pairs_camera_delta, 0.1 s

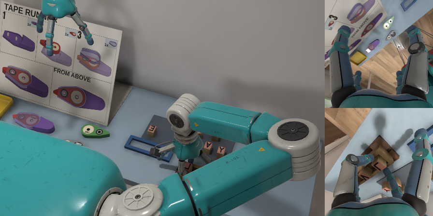R 70 160 1167, 7 70 71, 39 -67 63, 32, tips 0 -22 123, 83 0 118, 0 22 123, -82 0 118. L -251 -188 1091, 0 68 73, 94 25 -24, 126, tips 0 73 123, 73 0 123, 0 -73 123, -73 0 123. Camera 1809, 0 -68 -73

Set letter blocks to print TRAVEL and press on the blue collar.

R: position x=+0 y=-8 z=-7 grip=+2 thumb thumb_x=+0 thumb_y=+0 thumb_z=+0 index index_x=+10 index_y=+0 index_z=-7 middle middle_x=+0 middle_y=+0 middle_z=+0 ring ring_x=-10 ring_y=+0 ring_z=-7 | L: position x=+0 y=+0 z=+0
